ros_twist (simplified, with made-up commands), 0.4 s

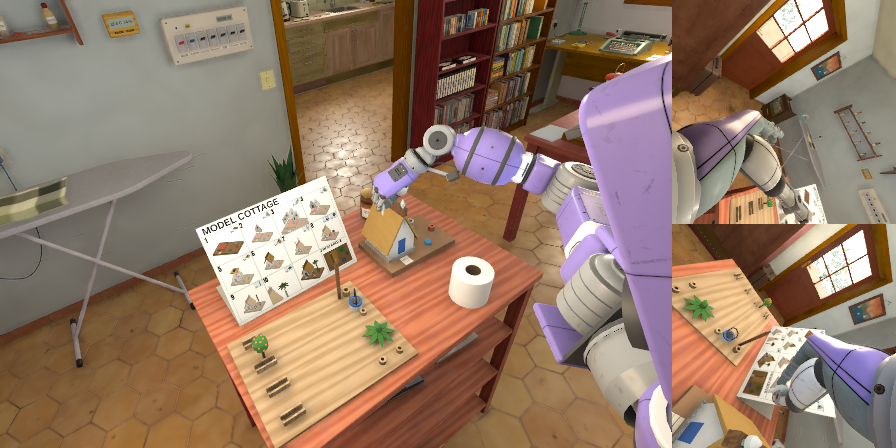R 352 -634 1037, 26 -35 -90, 83 56 2, 2, tips 16 33 124, 17 55 126, 6 45 63, -10 43 56. L 481 96 1269, 29 -95 -5, -90 -30 31, 96, tips 15 12 123, 21 -106 124, 4 -106 125, -13 -107 122. Base. Camera 379 162 1597, 10 -79 -61, -100 -7 -7

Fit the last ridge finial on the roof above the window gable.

right_twist: {linear: {x: 0.006, y: -0.213, z: 0.052}, angular: {x: 0.00, y: 0.00, z: -0.34}}
right_gripper: {position: 0.000}
right_thumb: {thumb_x: 0.000, thumb_y: 0.000, thumb_z: 0.000}
right_index: {index_x: 0.000, index_y: 0.000, index_z: 0.000}
right_middle: {middle_x: 0.000, middle_y: 0.000, middle_z: 0.000}
right_ring: {ring_x: 0.000, ring_y: 0.000, ring_z: 0.000}
left_twist: {linear: {x: 0.000, y: 0.000, z: 0.000}, angular: {x: 0.00, y: 0.00, z: 0.00}}
left_gripper: {position: 0.096}
left_thumb: {thumb_x: 0.000, thumb_y: 0.000, thumb_z: 0.000}
left_index: {index_x: 0.000, index_y: 0.000, index_z: 0.000}
left_middle: {middle_x: 0.000, middle_y: 0.000, middle_z: 0.000}
left_ring: {ring_x: 0.000, ring_y: 0.000, ring_z: 0.000}
cmd_vel: {linear: {x: 0.000, y: 0.000}, angular: {z: 0.000}}
